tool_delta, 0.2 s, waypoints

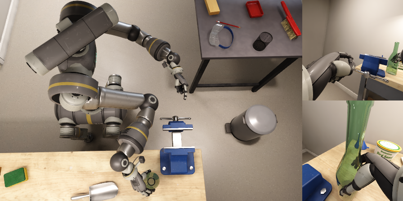R -4 987 -27, 54 84 11, 19 1 -98, 66, tips 13 -3 105, 18 76 105, 3 75 105, -11 71 102, -23 72 92. L 133 1008 390, -30 45 -84, -77 41 49, 0, tips 27 -66 79, 24 -92 102, 4 -33 53, -8 -31 49, -19 -31 46. Camera 1973, 0 94 34, 100 0 0

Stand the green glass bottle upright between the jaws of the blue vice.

R512499482500500500485t501530500i499481499m500488499r500495500l500500500 L500500500t500500500i500499500m500500501r500500501l500500501
